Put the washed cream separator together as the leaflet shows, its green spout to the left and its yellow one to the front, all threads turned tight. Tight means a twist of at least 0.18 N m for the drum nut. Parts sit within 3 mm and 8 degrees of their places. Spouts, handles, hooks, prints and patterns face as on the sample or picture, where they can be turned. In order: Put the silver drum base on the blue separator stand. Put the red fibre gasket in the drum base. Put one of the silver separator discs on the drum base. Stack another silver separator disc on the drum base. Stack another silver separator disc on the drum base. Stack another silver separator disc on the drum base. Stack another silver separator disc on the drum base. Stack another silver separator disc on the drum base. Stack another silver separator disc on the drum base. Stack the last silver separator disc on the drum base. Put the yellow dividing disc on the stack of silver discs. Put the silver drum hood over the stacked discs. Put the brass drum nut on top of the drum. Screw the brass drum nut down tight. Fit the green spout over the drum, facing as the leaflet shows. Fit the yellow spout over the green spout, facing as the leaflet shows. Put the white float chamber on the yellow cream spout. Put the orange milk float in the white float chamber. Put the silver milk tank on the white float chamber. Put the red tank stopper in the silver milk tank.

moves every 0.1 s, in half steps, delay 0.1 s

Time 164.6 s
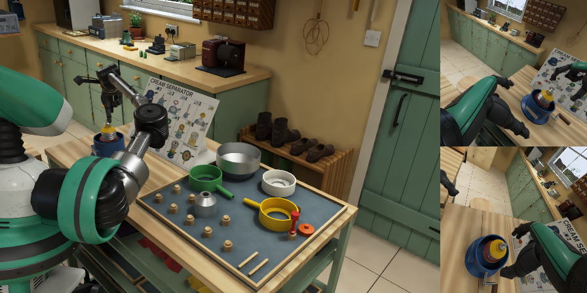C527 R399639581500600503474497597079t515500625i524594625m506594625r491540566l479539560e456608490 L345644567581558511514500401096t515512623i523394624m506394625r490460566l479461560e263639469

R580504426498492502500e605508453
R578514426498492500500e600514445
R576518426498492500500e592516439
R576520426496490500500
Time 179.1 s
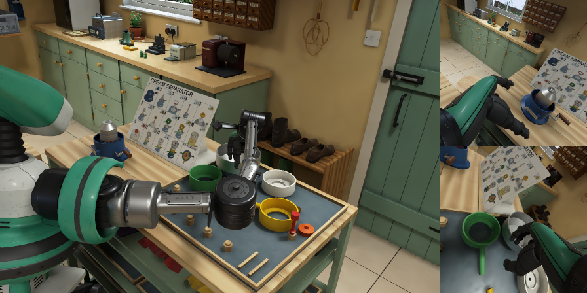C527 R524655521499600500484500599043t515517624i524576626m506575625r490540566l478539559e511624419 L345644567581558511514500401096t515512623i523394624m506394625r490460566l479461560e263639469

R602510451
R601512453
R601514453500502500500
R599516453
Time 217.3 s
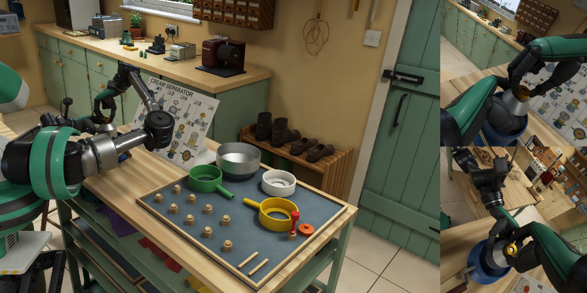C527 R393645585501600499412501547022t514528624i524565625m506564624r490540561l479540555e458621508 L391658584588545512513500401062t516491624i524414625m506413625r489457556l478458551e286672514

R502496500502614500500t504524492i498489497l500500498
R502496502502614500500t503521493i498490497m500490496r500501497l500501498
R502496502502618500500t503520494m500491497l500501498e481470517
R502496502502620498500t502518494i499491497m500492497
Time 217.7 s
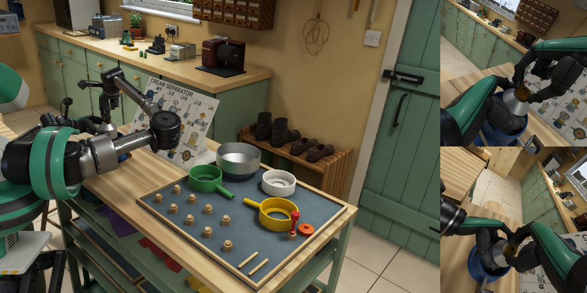C527 R394645585500600499476501597022t516528624i523565625m506564624r490541558l479540553e459617506 L392658584588545512513500401062t516491624i524414625m506413625r489457556l478458551e286672514

R504496504502620498500t502517495i499491498m500493498r499501499l500501499
R502496504502616498500i499492498l500501499
R502494504502578496500r499501499e447480544
R502494502502532496500t502517496m499494498r500501499
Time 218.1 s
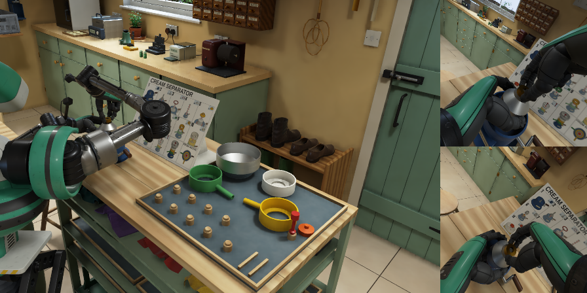C527 R394645585499600499549501587022t516527624i524565625m507564624r490542557l478541551e451614515 L392658584588545512513500401062t516491624i524414625m506413625r489457556l478458551e286672514

Rt502516496i499493498 Lt497475497m500512500
Ri499494498m500495498
Rt502515496r500501500
Rt501508498i499497499m500498499
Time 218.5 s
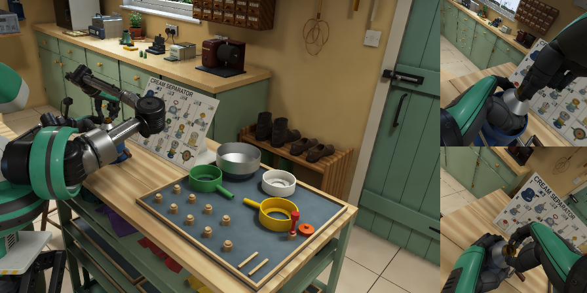C527 R394645585500600500560500580023t516527624i524565625m506563625r490542556l478542551e448612517 L392658584588545512513500401062t516491624i524414625m506412626r489457556l478458551e286672514

Rt499500500i500500501m499500500r500499500
R502496502500474502500t500499500i500501500m499501500r500499500
R500496502500428502500t500499500i500502500m500502500
R500498498500394500500t500499500i500503500m500503500e562520444
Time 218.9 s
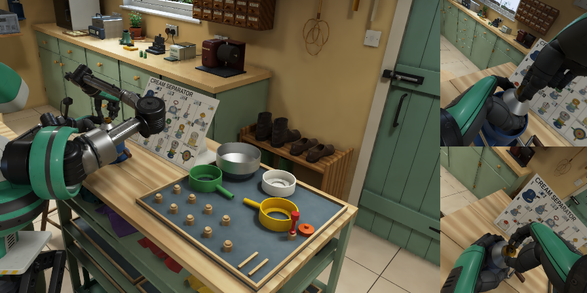C527 R394645586500600499554501584026t515524625i524565625m505564625r490542556l478542551e449613516 L391658584588545512513500401062t516491624i524414625m506412626r489457556l478458551e286672514

R500500498502382500500i500503500m500503500
R498500498502382502500i500501500
R496500500500384502500i500501500m500502501r500500503l500499504
R496500500500386502500m501502500r500499504l500499503e506514494
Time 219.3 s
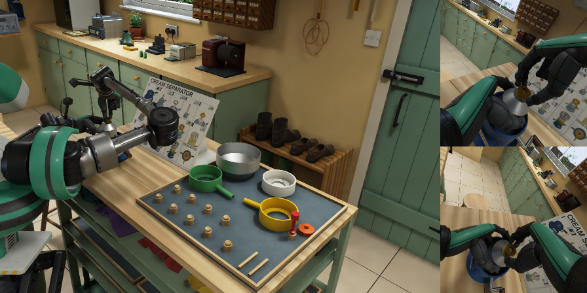C527 R394645585501600499466501594030t516523625i524568625m506567625r490542556l478542551e460619505 L391658584588545512513500401062t515491624i524414625m506412626r489457556l478458551e286672514

R498500500500386504500t499501499i500501500l501497504
R498500500500384504500r500499505l501499504
R496502502500384502500l500500503
R496502502502382502500t500504500i500496500m500496500r500500505l500500504
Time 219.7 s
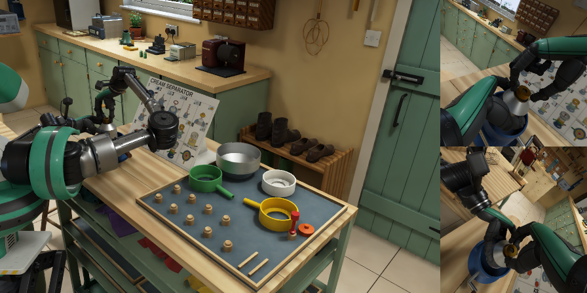C527 R393645585501600499407501537030t515524624i524569625m506569625r490540562l479539556e454622512 L391658584588545512513500401062t515491624i524414625m506412626r489457556l478458551e286672514

R496502502502380502500t500499500r500500503e414494573
R496502500500398500500i500496500
R498498500500444498500t500506499i499499500m500500499
R500500500500502498500t501517496i499496498m500497498r500500498l500500498
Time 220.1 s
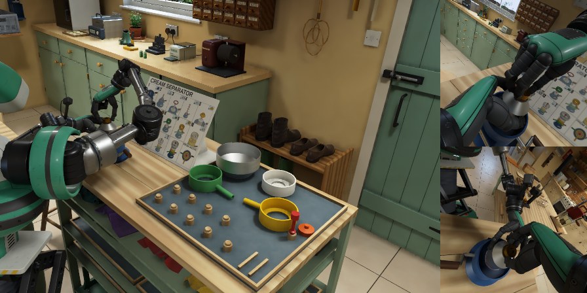C527 R392645585499600500406499466028t515522624i524565625m506565625r490540566l479539560e442621523 L391658584588545512513500401062t515491624i524414625m506412626r489457556l478458551e286672514

R504500500500562498500t502526493i499491497m499492497r500500497l501500497
R504500500500602500500t502527491i499489497m499491497e584504439
R502498500500618500500t504527491i498488496m499490496r500500497l501501497 Lt500475496m500513498
R500498500500618500500i498486496m500489496r500500497
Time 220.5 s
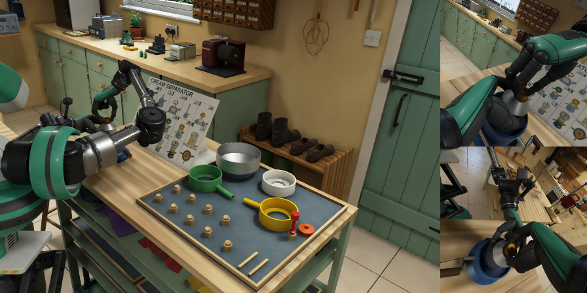C527 R393645585501600500400501499022t514528624i524565625m506564624r490540563l479539557e449622517 L391658584588545512513500401062t515491624i524414625m506412626r489457556l478458551e286672514

R500496500500616500500l500500498
R502496500502616500500r500500497l500500498e533480457
R504496500502614500500t504524492i497488496l500500498
R504496500502614500500t503520494i497490497m500491497r500501497l500501498
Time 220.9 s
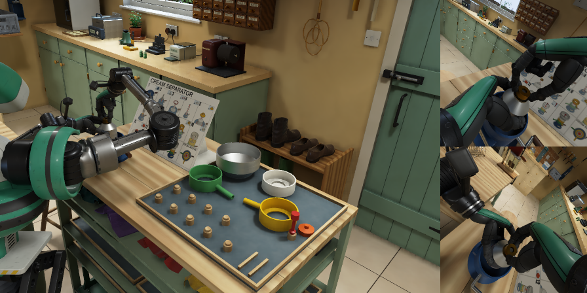C527 R393645585501600499434501575022t515528624i524564625m506564624r490540560l479540554e460620506 L391658584588545512513500401062t515491624i524414625m507413626r489457556l478458551e286672514

R502496502502616498500t503518495i498491497m500493498l500501498
R502496504502620498500t502516496i499492498e457470545
R504496504502620498500t502515496m500494498r499501499l500501499
R504496504502610498500t502511498i499495499m500496499
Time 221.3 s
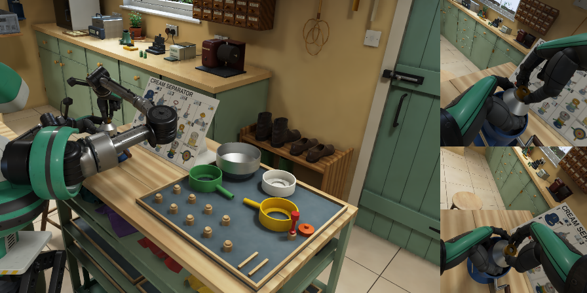C527 R394645585499600500524501597023t515527624i524565625m506564624r490541557l478541552e453614512 L392658584588545512513500401062t516491624i524414625m506413626r489457556l478458551e286672514

R502496502500566496500t500504499i500499499m500499499r500500501
R502496502500512496500t500500499i500501500m500501500r501499501l500499501e488488508
R502496500500452500500t500500499i500502500m500502500
R500498498500406500500t500500499i500503500m500503500
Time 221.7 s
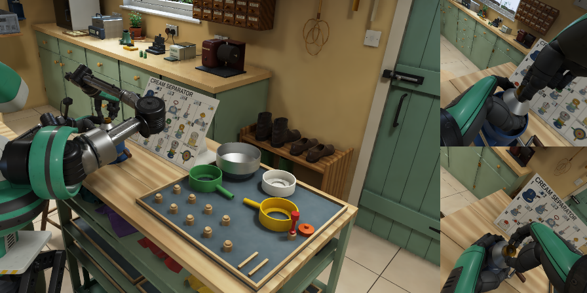C527 R394645586500600500558500582025t515524625i524565625m507564624r490541557l478541552e448612516 L391658585588545512513500401062t516491624i524414625m506413626r489457556l478458551e286672514

R500500498500384500500t500499500i500503500m500503500
R498500498500380500500e548522449
R498500498500382502500r500500501l501500501
R498500498500384502500i500501500m500501500r500499503l501499504
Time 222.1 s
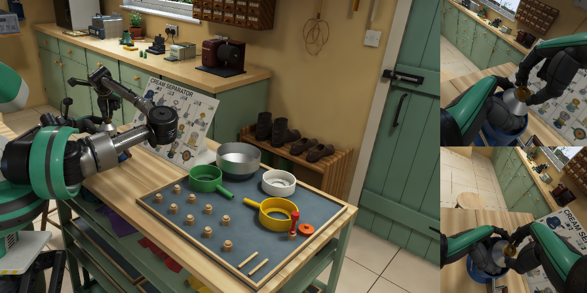C527 R394645585501600499474501597030t515523624i524568625m507568624r491541558l478540552e460617505 L392658584588545512513500401062t516491624i524414625m506413626r489457556l478458551e286672513

R498502500500386502500m500501501r500498503
R496502502500386502500t500501500r499500502l500499503
R496502502500386502500r499501503l500500502
R496500500500382502500t500502500i500499500m500498500r499501505l500500504e440504562
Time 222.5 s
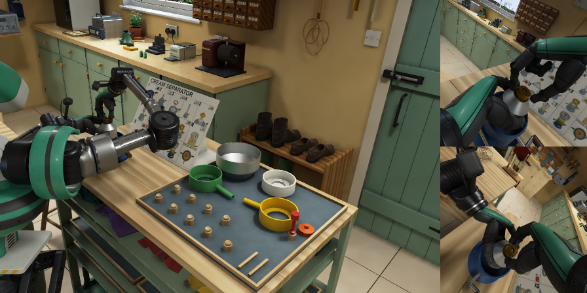C527 R393645585501600499411501545031t515523624i524569625m507569625r490540561l479539556e456622511 L392658584588545512513500401062t516491624i524414625m506413626r489457556l478458551e286672513

R496500500500380502500t500505500i500496500m500496500
R498502502502386500500t500501500
R498502502500426500500t500501500i500501500m499500500r500500501
R498500500500476500500t500508498i499499499m500498499r500500499l500500499
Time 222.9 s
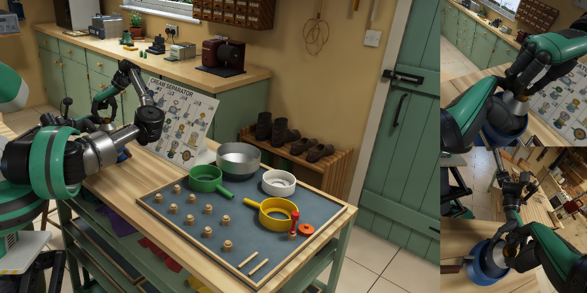C527 R392646585499600500406500465027t516524625i524566625m507565625r490540566l479539560e440621524 L391658585588545512513500401062t516491624i524414625m506413626r489457556l478458551e286672514

R500500498500538498500t501520495i499494498m500493497r500500497l501500497e537498475
R504500498500590498500t502529490i499488497m500488495
R502498498500614498500i499490497r500500497l501500497
R502498500500618500500t504527491i498489497m499487495r500500497l501500497
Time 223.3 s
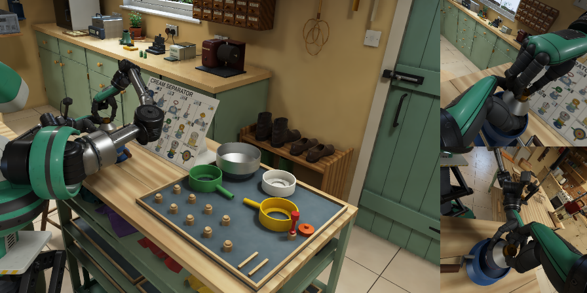C527 R393646585501600500400501502022t514527624i524564624m507565624r490540563l479539557e452622515 L391658584588545512513500401062t516491624i524414625m507413626r489457556l478458551e286672514

R502496500500618500500i498489497e558486436
R502496500502616500500r500500497l500500498
R502496500502616500500t504524492i499490497m499488495l500500498
R502496502502616500500t504521493i499491497m500489496r500501497l500500498
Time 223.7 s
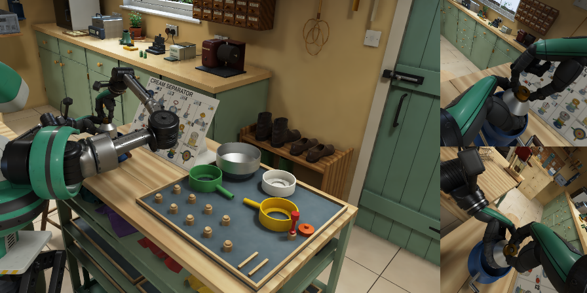C527 R393645585501600499435501576022t514528624i524564625m506565625r490540560l479539554e461619505 L391658584588545512513500401062t516491624i524414625m507413626r489457556l478458551e286672514

R504496502502616500500t504517495i499493498m500491497l500501498
R504496502502618498500t503516495m500492497e467466533
R504496504502620498500t503515496r500501499l500501499
R502494504502620496500t502515496i498494498m500493497l500501499
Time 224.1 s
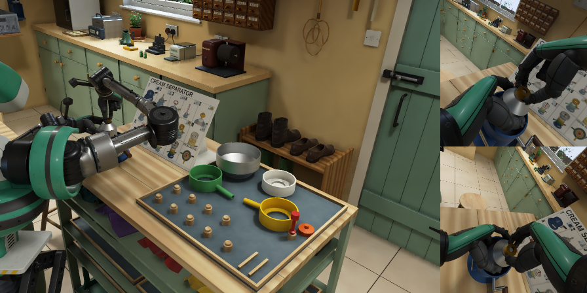C527 R394645585499600499504501600022t516527624i524565625m506564625r490541557l478540552e458615508 L392658584588545512513500401062t516491624i524414625m507413626r489457556l478458551e286672514

R502494504502586496500t502517495i498493498r500501499
R502494502502538498500t502518495r499501499l500501499
Rt503519494m500492497r499501499
Rt503520494i499492498r500501499
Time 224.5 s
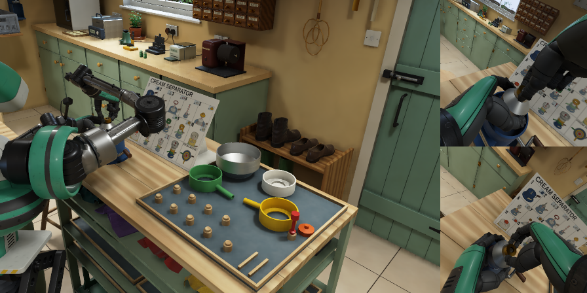C527 R394645585499600500560501580023t516527624i524564625m506564624r490542556l478542551e448612516 L392658585588545512513500401062t516491624i524414625m506413626r489457556l478458551e286672514

hold
Rt501513497i499495499m499495498
Rt500503500i499499500m500499500
R502496502500486500500t500499500i500501500m500501500r499500500
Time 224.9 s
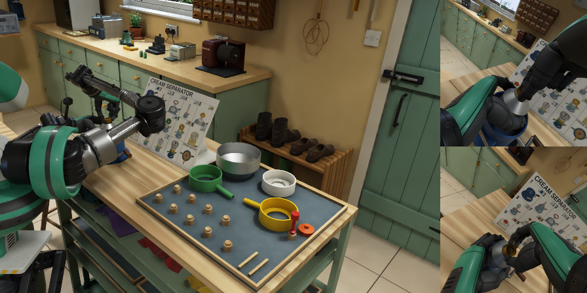C527 R394645585500600500560501580023t516527624i524564625m506564625r490543556l478542551e448612517 L392658585588545512513500401062t517491624i524414625m506413626r489457556l478458551e286672514

R500496500500442500500t500499500i500502500m500502500e537508469
R498498498500402500500t500500499i500503500m500503500
R500500498500384500500t500500499e560522442
R498500498500380502500i500501500
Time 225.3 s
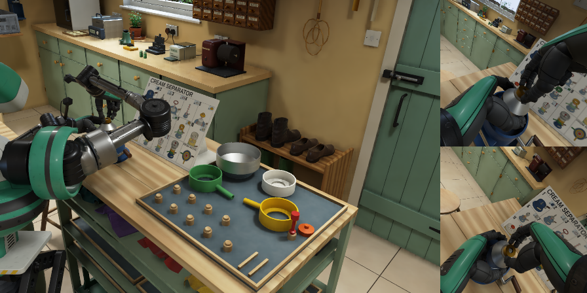C527 R394645585500600499526501597028t516524625i524567625m506566625r489543556l478542551e454614511 L391658584588545512513500401062t516491624i524414625m507413626r489457556l478458551e286672514

R496500498500382502500i500499500
R496500500502386502500i500499500m500501500r500499501l500500501
R496500500502386504500m500501500r500499502
R496502500500386504500
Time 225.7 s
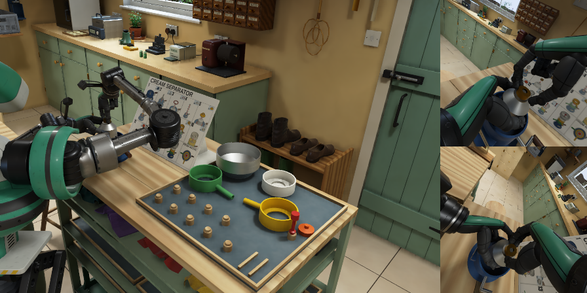C527 R393645585501600500436501576029t516524624i524567625m506568625r489542556l478542551e460620506 L391658584588545512513500401062t516491624i524414625m506413626r489457556l478458551e286672514

R498502500500384502500t499500500i500501500m500501500r500499504l501498503e456508553
R496502502500382502500t499502500i500499500m500498500r501499509l501497508
R496502502500382500500t499504500i500497500m500496500l501498507
R496502500500388500500t499500500i500501500m500501500r500500505
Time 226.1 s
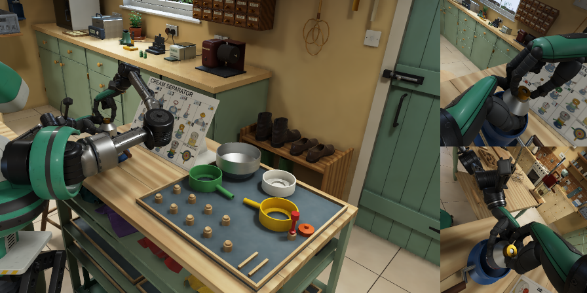C527 R393646585500600500400500501029t516523624i524567625m506567625r490540563l478539557e448621518 L391658584588545512513500401062t516491624i524414625m506413626r489457556l478458551e286672514

R498500500500428500500t500507498i500498499m500499499r499500500l501500500e439488540
R498500500500482500500t501517496i499494499m500495498r500500497l501500498
R502500500500546498500t502527492i498489497m499489496r500500497l501500497
R502500500498592498500t502526492i499490497r500500497
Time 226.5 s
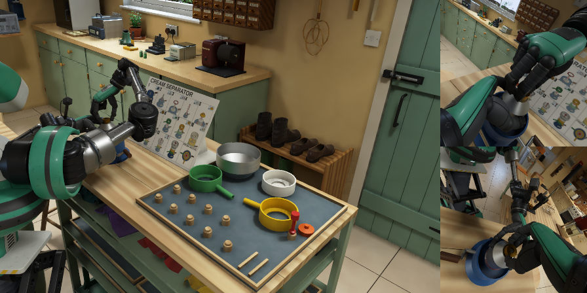C527 R392646585499600501408500462024t516526624i523564624m506565624r490540565l479539558e441620523 L391658585588545512513500401062t516491624i524414625m506413626r489457556l478458551e286672514

R502498498500614500500t502527491i499488496m500489496r500500497l501500497e584500431
R502498500500618500500t502523493i499489497m500490497
R502498500500616500500t503526491i498488496m500488496r500500497l500500498
R502498500502614500500t504524492i498489497m499489496l500500498
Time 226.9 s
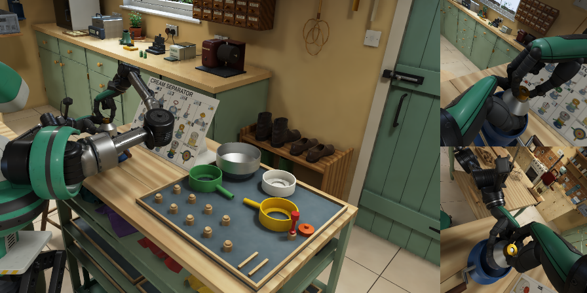C527 R393646585501600499411501546022t514528624i524564625m506565624r490540561l479539555e458620508 L391658584588545512513500401062t516491624i524414625m506413626r489457556l478458551e286672514

R502498500502614500500t504521493i498490497m500490496r500501497l500501498
R504496502500614500500t504517495i498492498m500492497l500501498e502472492
R504496504500616500500t504516496i498493498m500493498r500501498
R504496504500618498500t503515496r500501498l500501499
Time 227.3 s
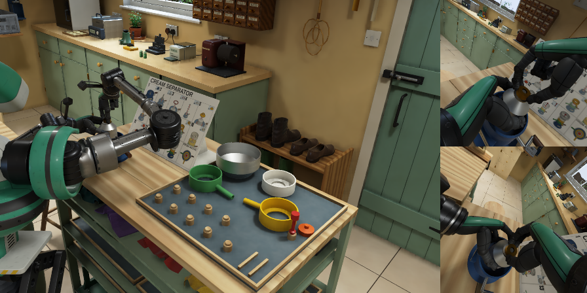C527 R394645585500600499464500593022t515528624i524564625m506565624r490541558l479540552e461617504 L392658584588545512513500401062t516491624i524414625m507413626r489457556l478458551e286672514

R504496502500620498500t502514496m500494498
R504496502500618498500t501512496i499494498m500496498e434472560
R502496502502580498500t500505499i500498499m500498499r500500501 Li500512500m499513499
Rt500501500i500501500m500501500l500499500
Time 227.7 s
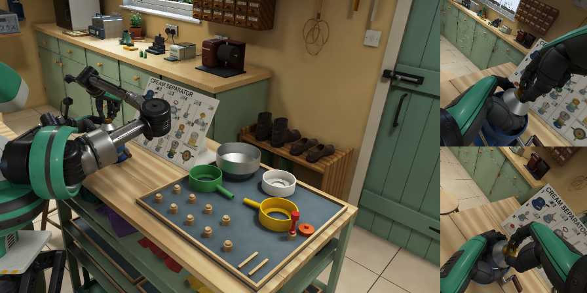C527 R394645585500600500555500584023t516526624i523564625m506564624r490542556l478541551e449611516 L392658584588545512513500401062t516491624i524414625m507413626r489457556l478458551e286672514

R502496500498468500500t500499500i500502500
R500500498498414500500i500502500m500503500e553514454
R500502498498388500500t500499499i500503500m500503500
R498500498500380502500
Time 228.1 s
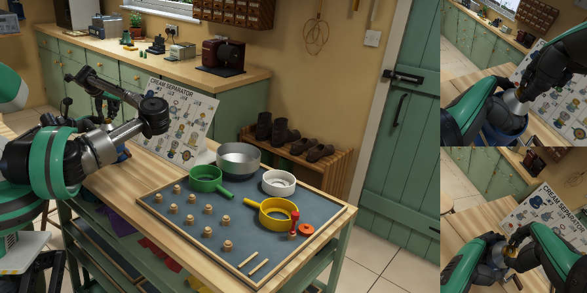C527 R394645585500600500534500594027t517524625i524566625m506566624r490542557l478540551e453612512 L391658584588545512513500401062t516491624i525414626m506412626r489457556l478458551e286672514

R496500498500380502500
R496502498500384502500t499499500i500501500m500501500r500500502l500500503
R496502500500386502500t499500500r500499504l501499503e502516500
R496500500500386504500i500501500r500499504
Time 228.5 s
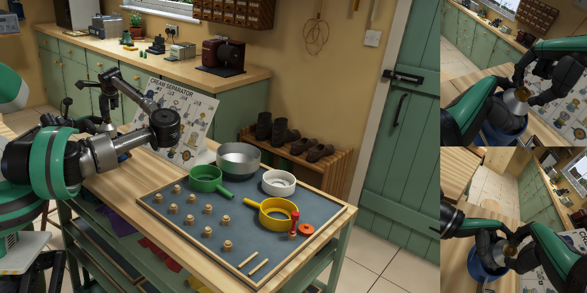C527 R394645585502600499443501582030t516523624i524568625m506568625r490541559l478540553e460619505 L391658584588545512513500401062t516491624i525414626m506412626r489457556l478458551e286672514

R496500500500384504500m500501501r500499504l500500502
R496502500500382502500t499499501r499500504l500500505
R496502502500380502500t499504501i500496501m500496501r499500504e426502572
R496502502498380502500m500495500r500500503
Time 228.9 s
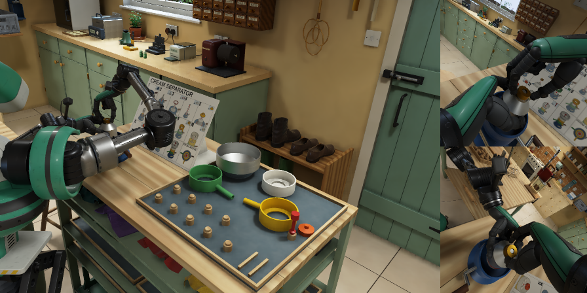C527 R393646585501600501400501510032t515523624i524569625m506569625r490540564l478539557e450621517 L391658584588545512513500401062t516491624i525414626m506412626r489457556l478458551e286672514

R496500500498412502500t500501500i500496500
R496500500500460500500t500508498i500499499m500498499r500500499
R500500500500520498500t501516496i499496498m500495498r500500497l500500498
R502500500500576498500t501521494i499494498m500493497l501500497e565502454
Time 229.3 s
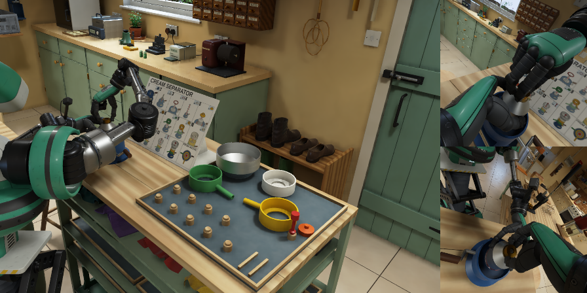C527 R392646585500600500408500460026t516524625i524565625m506565625r490540566l479539559e440620524 L391658585588545512513500401062t516491624i525414626m506412626r489457556l478458551e286672514

R502498498500608500500t502525492i499491497m500491496r500500497
R502498498500618500500t503525491i499490496m499490495r500500497l501501497
R502496500502618500500t503525492i498489497m499488495r500500497e564492432
R502496500502616500500t504524492r500500497l500500498
